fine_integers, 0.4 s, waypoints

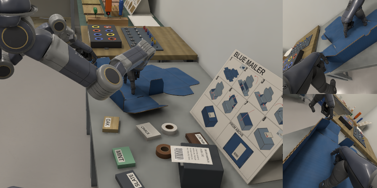R 591 -30 14, 1 1 -100, 25 97 1, 68, tips 16 -11 123, 16 101 125, 6 44 74, -10 41 66, -21 39 59. L 475 179 52, -1 0 -100, -100 9 1, 36, tips 15 -12 112, 15 -82 113, 7 -44 74, -10 -40 66, -21 -39 59. Base. Camera -151 -1119 649, 53 71 -45, 82 -57 7
59058,-3015,1400,3912,31108,166,6824,1601,-1094,12260,1593,10083,12493,613,4376,7427,-970,4051,6584,-2145,3908,5932,47470,17902,5155,21181,-23113,-128,3578,1461,-1203,11185,1506,-8194,11307,660,-4368,7421,-970,-3991,6613,-2138,-3899,5929,0,0,0

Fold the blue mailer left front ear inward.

58806,-3162,394,3987,31168,27,5327,1943,-781,12344,1611,9152,12686,614,4383,7386,-982,3983,6574,-2130,3914,5928,50582,14253,5106,21171,-23127,-115,3564,1438,-1209,11275,1510,-8230,11260,661,-4369,7430,-974,-3995,6626,-2119,-3899,5931,-3,6,6
